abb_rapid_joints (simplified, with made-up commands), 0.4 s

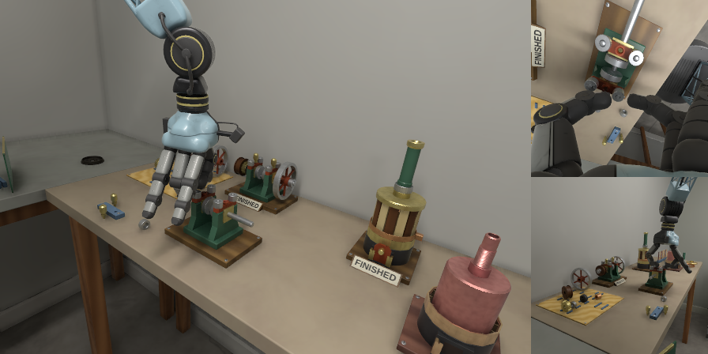R joints -31 36 -53 129 54 37 110, 559 -110 978, 7 1 -100, -99 -14 -7, 22, tips 0 -24 157, 30 123 159, 0 22 160, -30 120 161. Torso joints 568. Base. Camera 68 -464 1253, 87 35 -36, 40 -91 9
MoveAbsJ [-30.9,35.9,-52.8,128.5,54.2,37.0,110.0], v10, fine, tool0;
g_MoveTo 22.4;
Set_thumb [0.0,-23.9,157.4];
Set_index [30.3,122.9,158.7];
Set_middle [0.0,21.9,159.9];
Set_ring [-30.3,120.3,160.9];
Set_torso [567.7];
Set_base [0.0,0.0,0.0];

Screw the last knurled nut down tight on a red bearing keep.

MoveAbsJ [-24.0,32.9,-43.6,125.7,39.0,35.7,74.1], v100, fine, tool0;
g_MoveTo 23.0;
Set_thumb [0.0,-23.5,157.5];
Set_index [30.3,126.1,156.3];
Set_middle [0.0,22.3,159.8];
Set_ring [-30.3,124.3,157.3];
Set_base [0.1,0.0,0.0];
